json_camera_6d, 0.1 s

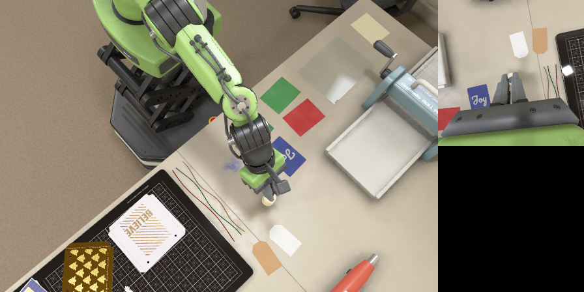R 126 112 893, 29 62 73, -75 62 -23, 10. Camera 969, 0 -34 -94
{"arm": {"position": [0.126, 0.112, 0.893], "rotation": [0.597, 0.481, -0.642, -0.748, 0.623, -0.228], "gripper": 0.010}}

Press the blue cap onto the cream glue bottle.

{"arm": {"position": [0.126, 0.112, 0.893], "rotation": [0.597, 0.482, -0.641, -0.748, 0.623, -0.229], "gripper": 0.000}}
